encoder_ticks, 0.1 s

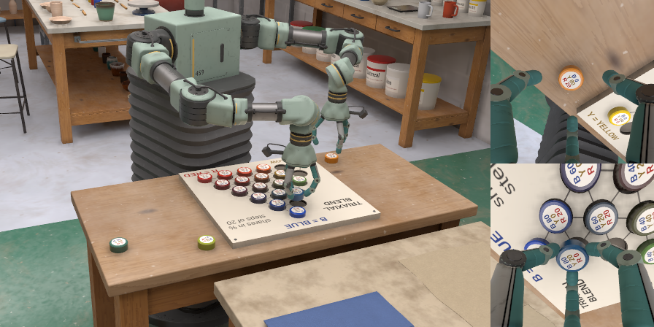R joints 80 16 -84 70 -135 109 97, 588 -85 59, 0 0 -100, -20 98 0, 40, tips 0 -27 146, 25 15 146, -24 14 146. L joints 84 53 -94 116 -129 100 3, 438 257 66, 0 0 -100, 87 -49 0, 91, tips 0 54 146, 46 -27 146, -46 -26 146. Torso joints 383. Base. Camera 1593 -1273 853, -65 63 -42, 69 73 4
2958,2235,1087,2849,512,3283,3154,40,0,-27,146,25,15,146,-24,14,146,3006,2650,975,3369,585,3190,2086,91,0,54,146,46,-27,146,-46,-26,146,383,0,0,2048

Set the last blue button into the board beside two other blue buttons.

2942,2216,1089,2833,502,3266,3175,25,0,-14,141,7,4,138,-6,4,138,3006,2650,976,3369,585,3191,2086,92,0,54,146,47,-26,146,-47,-26,146,383,0,0,2048
